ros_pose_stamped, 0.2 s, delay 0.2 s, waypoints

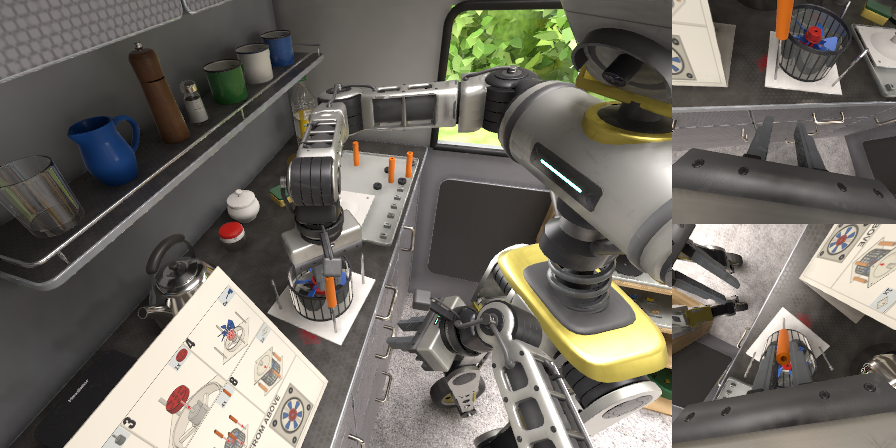R 415 -74 1033, 0 -4 -100, 97 24 -1, 17. L 306 -3 930, 48 -51 -71, -73 -68 0, 30. Base. Camera 441 306 1491, -10 -74 -66, -98 20 -8
right_pose: {position: {x: 0.4147, y: -0.0739, z: 1.0328}, orientation: {x: 0.617, y: 0.787, z: -0.017, w: 0.012}}
right_gripper: {position: 0.0165}
left_pose: {position: {x: 0.3063, y: -0.0032, z: 0.9300}, orientation: {x: 0.848, y: -0.368, z: 0.351, w: 0.151}}
left_gripper: {position: 0.0305}
base: {forward: 0.0000, left: 0.0000, turn_left: 0.000}

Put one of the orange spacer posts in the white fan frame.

right_pose: {position: {x: 0.4144, y: -0.0746, z: 1.0267}, orientation: {x: 0.617, y: 0.787, z: -0.018, w: 0.013}}
right_gripper: {position: 0.0004}
left_pose: {position: {x: 0.3065, y: -0.0031, z: 0.9300}, orientation: {x: 0.845, y: -0.371, z: 0.352, w: 0.153}}
